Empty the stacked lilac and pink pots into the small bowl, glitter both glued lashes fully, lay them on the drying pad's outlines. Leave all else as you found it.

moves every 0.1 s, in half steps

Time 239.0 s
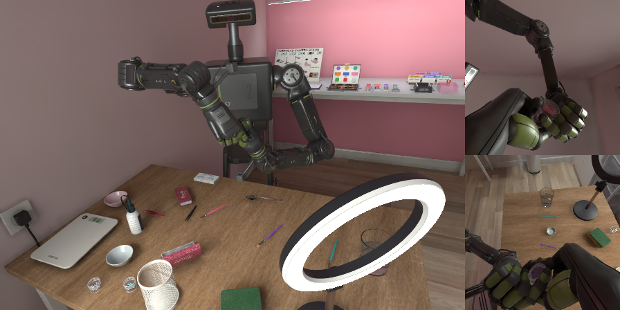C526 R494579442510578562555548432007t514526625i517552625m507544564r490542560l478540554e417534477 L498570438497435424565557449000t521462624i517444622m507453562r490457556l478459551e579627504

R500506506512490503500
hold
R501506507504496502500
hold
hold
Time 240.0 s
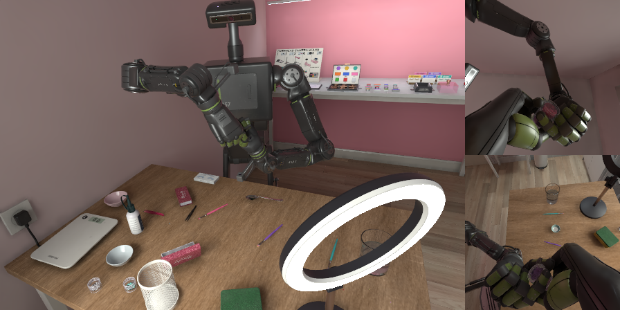C526 R494579442506575566557552436002t513528624i518547623m506544563r490542560l479540555e420535476 L498570438497434424565557449000t521462624i517444622m507453561r490457556l478459551e578627504

Rt500542480i507466475m500500501l500501498
Rr500501497l500501498
Rt500541481i507468477m500499502l500501498
hold
hold
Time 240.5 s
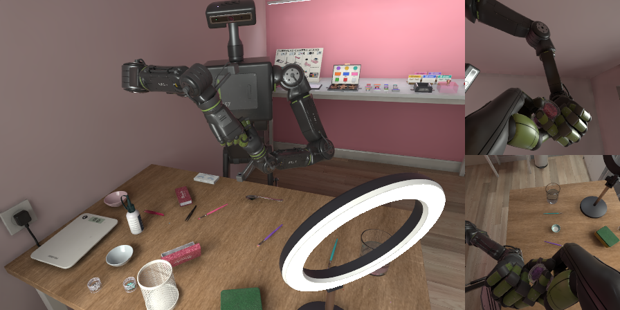C526 R494579442506574567557552437002t511528623i518546622m506546561r490543557l478542551e420535476 L498569438498434425565556448000t520463624i517444623m507453561r490457556l478459551e578627504

Rt500542480i507468476
hold
Rt499542480m501499501
hold
R498504504496502500500
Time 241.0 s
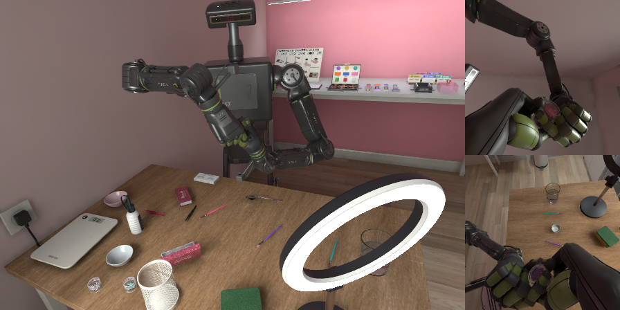C526 R494579442506574567557552437002t510528623i518545621m506547561r490543556l478542551e420535475 L498569438498434425565556448000t520463624i517444623m507453561r490457556l478459551e578627504

R498504504490508498500t510543480i507470479r500501499
R496504505484512496500e472486515
R496504505484512498500
R497504503484512498500
R499504502484512496500
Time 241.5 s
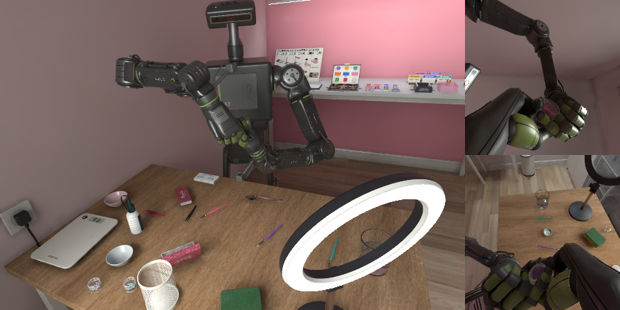C526 R494579442514582556551543425002t514528623i518546622m507547561r490543556l478542551e414532479 L498569438497433425564556448000t522462624i517444622m507454560r490457556l478459551e578626504

R500504500484514496500
R498504499484514498500
R497502501487510499500
hold
hold
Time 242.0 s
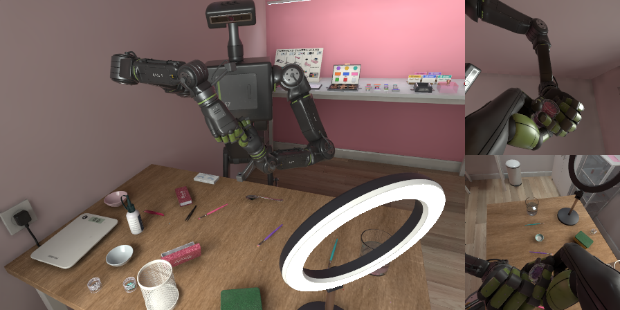C526 R494579441520587546544534417003t515528623i518545622m507547561r490543556l478542551e410529482 L498569438497433426564556447000t522462624i517444622m507454560r490457556l478459551e578626503

hold
hold
hold
hold
hold
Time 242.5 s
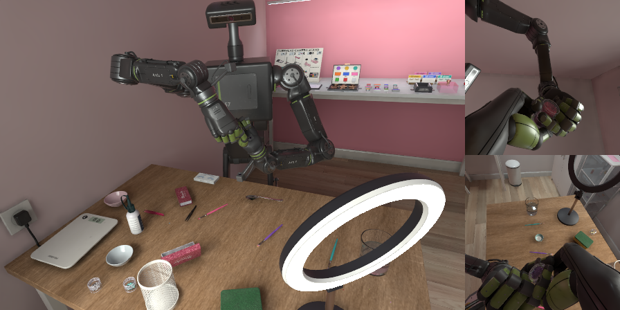C526 R494580441520587546544534417003t515528623i518545622m507547561r490543556l478542551e410529482 L498569438497433425564556448000t522462624i517444622m507454560r490457556l478459551e578626503

hold
Rt503543480
hold
hold
hold
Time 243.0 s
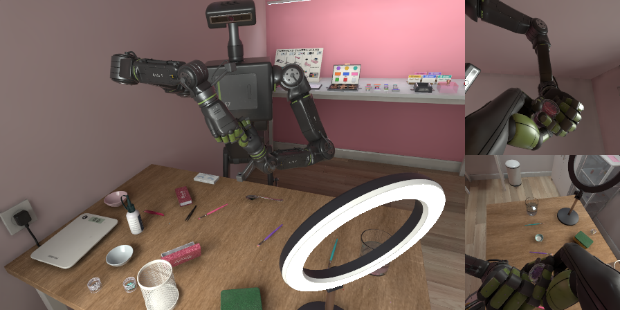C526 R494580441520587546544534417003t515528623i518545622m507547561r490543556l478542551e410529482 L498569438497433425564556448000t522462624i517444622m507454560r490457556l478459551e578626503

hold
hold
R499502502492508499500
R499502502484514498500
R499502502479518498500
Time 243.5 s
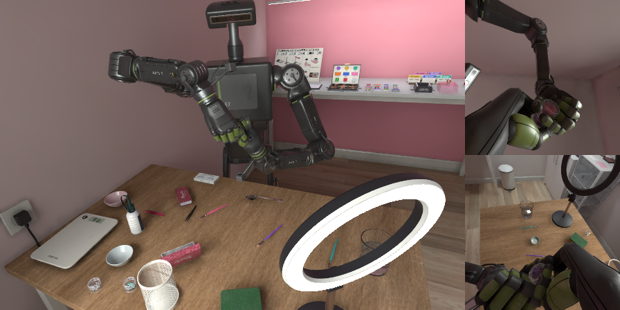C526 R494580441524589538539527412003t515528623i518545622m507546561r490543556l478542551e408528484 L498569438497433425564556448000t522462624i517444622m507454560r490457556l478459551e578626504

R499502502481518499500
R497502501481518499500
R497504501482516497500
R499504502487510499500e497482512
hold
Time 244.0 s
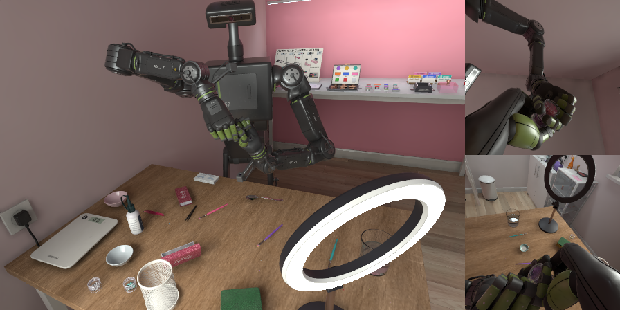C526 R494579440529593523528514405002t513528623i518545622m507546559r490543556l478542551e406522488 L498569438497433426564556447000t522462624i517444622m507454560r490457556l478459551e579626503

hold
hold
Rt504542481i507469478
hold
hold
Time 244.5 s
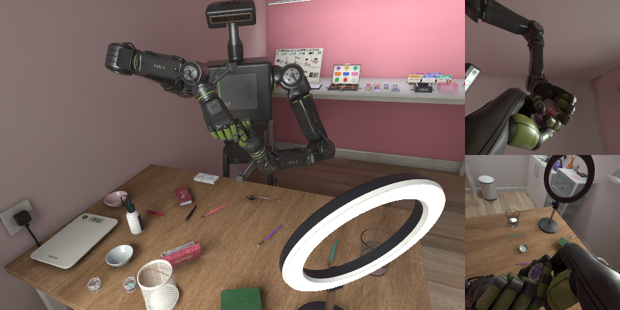C526 R494579440529593523528514405002t513528623i518545622m507546559r490543556l478542551e406522488 L498569438497433426564556447000t522462624i517444622m507454560r490457556l478459551e579626503

hold
hold
hold
L501498503500500500500
hold
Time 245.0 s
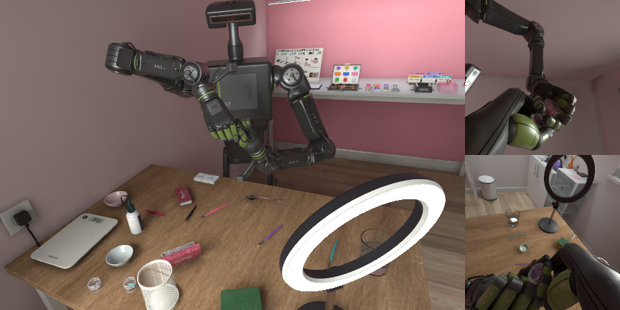C526 R494579440529593523528514405002t513528623i518545622m507546559r490543556l478542551e406522488 L498569439496433426564555447000t522462624i517444622m507454560r490457556l478459551e579626503

hold
hold
hold
Rt503540482i506470479 Lt500461478i505527485r500500501
Rt503539483i506472481 Lt496480491i502511495m500501504r500500503l500501501
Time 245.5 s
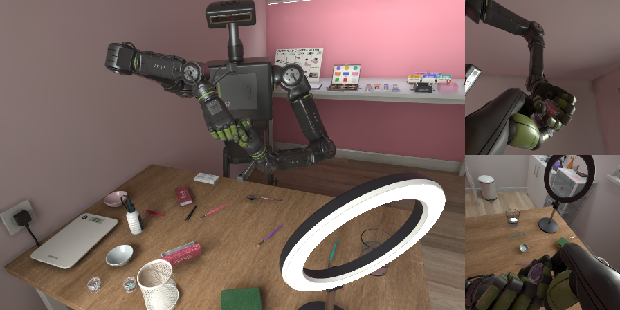C526 R494579440529593523528514405002t513528623i518545622m507546559r490543556l478542551e406522488 L498569439496433426564555447000t522462624i517444622m507454560r490457556l478459551e579626503

Rt503538484i506472482 Lt493507500i499490502m500504508r500502508l501502505
Ri505473482 Lt493519501i498481503m500504510r500502505l501502508
Rt503537485 Lt493521500i498480502m499502513r500501503
Rt503536485i505473482 L498496499i499483501m499499510r500500502
Lt499505500i499486500m499498508l500500502
